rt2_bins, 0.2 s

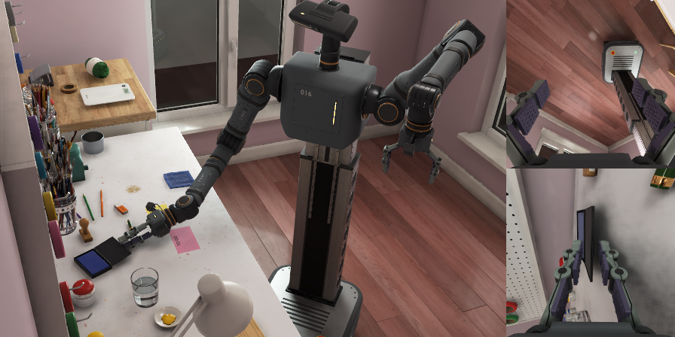R 530 -483 29, 75 -59 -30, -28 12 -95, 22. L 402 337 453, 0 0 -100, 0 -100 0, 106. Camera 1808 466 1346, -78 -31 -55, -39 92 3

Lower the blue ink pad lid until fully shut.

0 131 127 128 128 128 128 201 128 128 128 128 128 128 0
